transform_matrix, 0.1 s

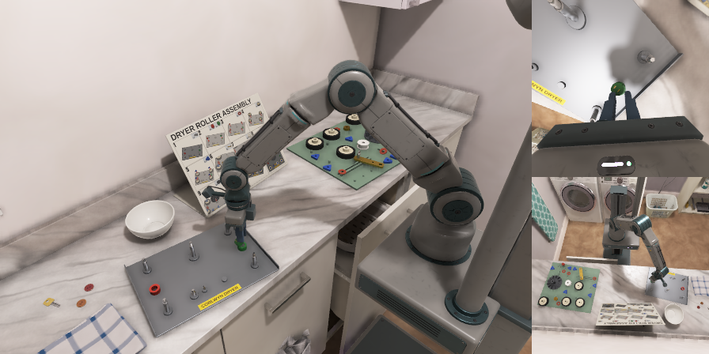R 482 339 58, 1 -1 -100, 57 -82 1, 15. Base. Camera -138 802 821, 60 -55 -59, -70 -72 -4
matrix: 0.824 0.567 0.005 0.482 0.567 -0.824 -0.006 0.339 0.001 0.008 -1.000 0.058; gripper: 0.015
base: 0.000 0.000 0.000

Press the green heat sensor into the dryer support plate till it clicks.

matrix: 0.824 0.567 0.005 0.482 0.567 -0.824 -0.007 0.339 0.001 0.009 -1.000 0.053
